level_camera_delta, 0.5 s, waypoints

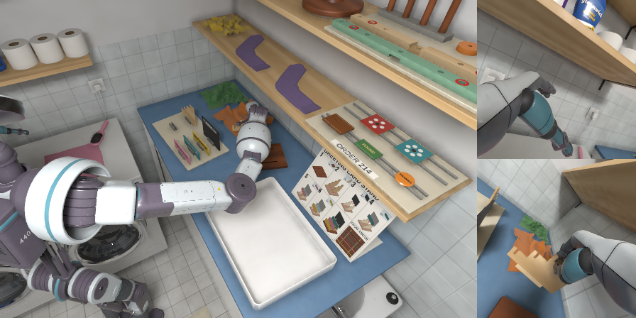R 82 1003 1245, 17 92 34, -17 -31 93, 0, tips 25 67 146, 29 86 156, 5 85 155. L -1075 910 1119, 58 37 73, 63 37 -69, 119, tips 21 14 152, 30 -130 154, 6 -130 154. Base. Camera 1201, 0 72 69, 100 0 0

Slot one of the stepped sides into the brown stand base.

R591546444501489503500t499514492i500489498m500494498 L500500500t500500500i500500500m500500500 B500500500
